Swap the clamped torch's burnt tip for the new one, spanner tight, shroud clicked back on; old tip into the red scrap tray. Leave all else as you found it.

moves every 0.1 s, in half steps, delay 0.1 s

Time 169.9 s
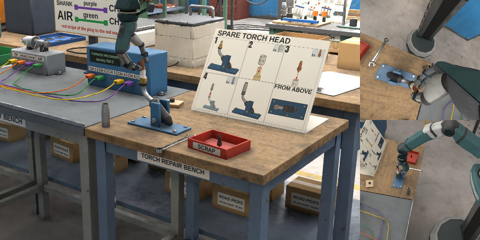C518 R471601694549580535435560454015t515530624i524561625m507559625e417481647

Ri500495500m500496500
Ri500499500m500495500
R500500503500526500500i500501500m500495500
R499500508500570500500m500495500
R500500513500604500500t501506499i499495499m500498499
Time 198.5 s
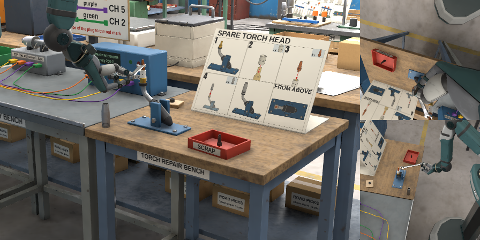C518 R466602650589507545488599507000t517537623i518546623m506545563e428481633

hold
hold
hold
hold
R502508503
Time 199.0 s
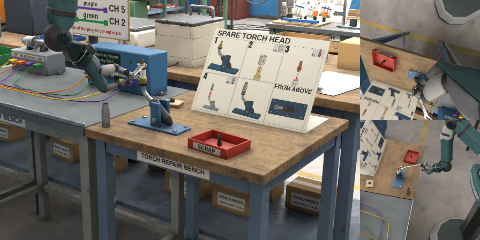C518 R466602650589507545488599507000t518538623i518546623m506545563e428481633

R503518508
R503520510t507528486
R502514513500498500500
R501506514500498500500
R501502514500498500500
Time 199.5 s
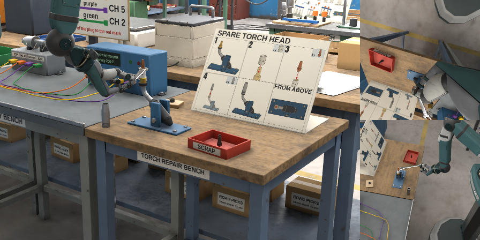C518 R466606653588507546488599507000t518538623i518546623m506545563e429485635

R502500509
R499500506
R494498502500498500500
R488498501
R490500503
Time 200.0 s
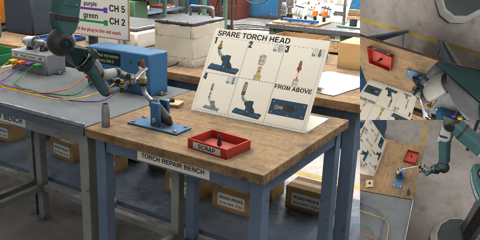C518 R466606654588508547488599506000t518538623i518546623m506545563e428485636

hold
hold
hold
R499500506500498500500t506528486
R500502510
R500504513
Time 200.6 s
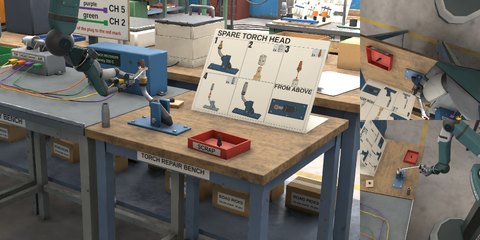C518 R465606655587508548488599506000t518538623i518546623m506545563e428485636

R500504513500498500500
R500502510
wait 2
Rt505527487
R498500501
R494502502500498500500
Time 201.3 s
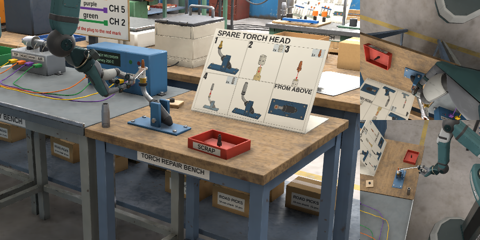C518 R465607657587508549488599507000t518538623i518546623m506545563e428486637

R485504504
R473502508500494500500
R462502509500492500500
R455500514500490500500
R452500516500490500500t503528487i506473483
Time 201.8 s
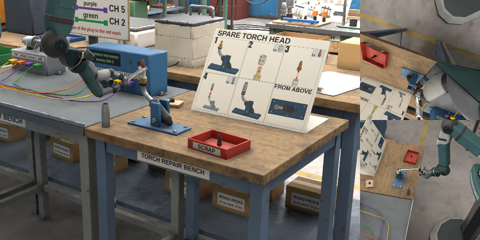C518 R459608658585507553488599506000t519538623i518546623m506545563e426487640

R453500521500488500500
R456500521500488500500
R464500519500490500500
R475500514
R484500509500496500500
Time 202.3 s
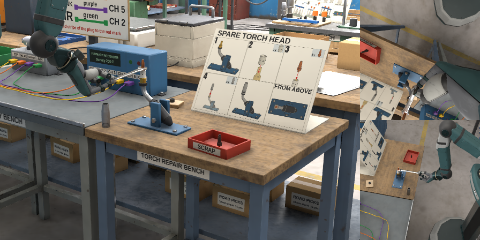C518 R450608662581507559487599505000t518538622i518547624m506545563e423488645

hold
Rt502526487i506472482
hold
R494498505
R492498506
R488498507500496500500
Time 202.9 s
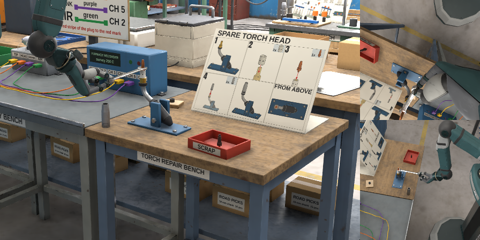C518 R449608663580507560487599505000t518538622i518547624m506545563e422488646

R484500509
R486500511498496501500
hold
R494498505500498500500
hold
